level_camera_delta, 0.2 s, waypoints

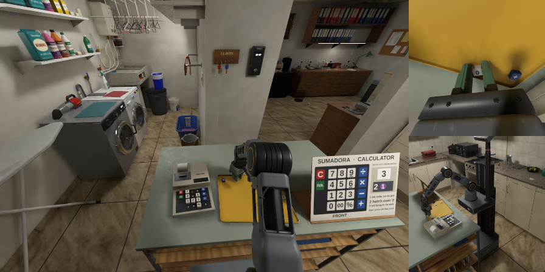R 193 677 551, 0 100 -1, -84 -1 -55, 23. Base. Camera 702, 0 57 82, 100 0 0

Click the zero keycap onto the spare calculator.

R500501500499499500477 B500500501
